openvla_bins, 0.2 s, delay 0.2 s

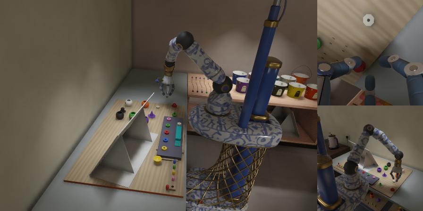R 61 -81 1602, -6 88 47, 1 -47 88, 33, tips 0 -25 147, 21 12 147, -21 12 146. Base. Camera 787, 6 -88 -47

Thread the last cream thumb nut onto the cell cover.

112 142 124 130 101 114 60 128 128 128 128 128 128 128 128 128 128 128 128
